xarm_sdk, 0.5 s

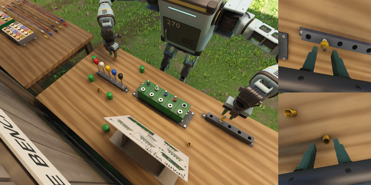R 380 -387 53, -1 0 -100, 1 100 0, 40. L 431 487 137, 0 0 -100, 1 100 0, 32. Base. Camera 953 307 904, -41 -33 -85, -58 81 -3
right.set_servo_cartesian([379.9, -387.0, 53.1, 179.8, -0.4, 179.2])
right.set_gripper_position(312)
left.set_servo_cartesian([430.5, 486.8, 137.0, -179.9, 0.2, 179.2])
left.set_gripper_position(248)
base.move(0.0, 0.0, 0.0)

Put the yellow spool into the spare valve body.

right.set_servo_cartesian([379.8, -386.8, 53.1, 179.9, -0.5, 179.2])
left.set_servo_cartesian([431.5, 486.4, 107.4, -179.9, 0.2, 179.2])
base.move(-0.2, 0.2, 0.0)
